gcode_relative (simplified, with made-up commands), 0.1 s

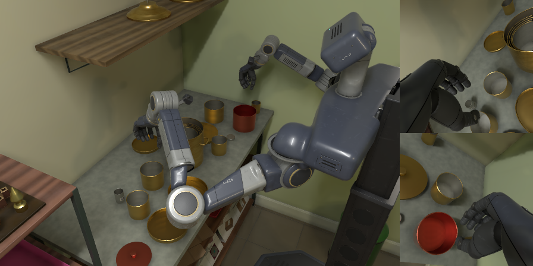R 548 -359 228, -13 -1 -99, 99 -8 -12, 21, tips 15 29 124, 21 65 125, 4 64 125, -12 65 122, -28 67 109. L 538 268 289, 0 0 -100, -97 24 0, 43, tips 15 -18 124, 21 -75 125, 4 -76 125, -12 -76 122, -28 -78 110. Base. Camera -154 879 970, 51 -63 -58, -78 -62 -1

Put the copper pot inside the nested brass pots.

T1 G91 G1 X-1.0 Y2.1 Z-11.4 A0.0 B-0.5 C0.5 S21.3
T2 G91 G1 X0.0 Y0.0 Z0.0 A0.0 B0.0 C0.0 S43.4
